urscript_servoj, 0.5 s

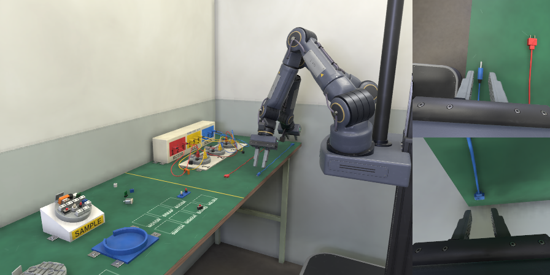R joints -35 70 -43 114 -56 35 -24, 396 -333 44, 0 -77 -64, 100 0 0, 34. L joints -43 60 -34 113 -28 33 137, 393 180 44, 0 46 -89, 100 0 0, 26. Torso joints 536. Base. Camera -48 1400 483, 48 -84 -24, -87 -49 -1
servoj([-0.6126, 1.2234, -0.7475, 1.9877, -0.9857, 0.6040, -0.4139]) # right
rq_move(177) # right
servoj([-0.7563, 1.0549, -0.5870, 1.9743, -0.4867, 0.5756, 2.3865]) # left
rq_move(195) # left
set_torso([0.536])
set_base([0.000, 0.000, 0.0000])

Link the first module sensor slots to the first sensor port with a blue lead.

servoj([-0.5894, 1.2867, -0.7321, 1.9548, -0.9793, 0.5874, -0.3781]) # right
servoj([-0.7380, 1.1180, -0.5871, 1.9611, -0.4833, 0.5252, 2.4016]) # left
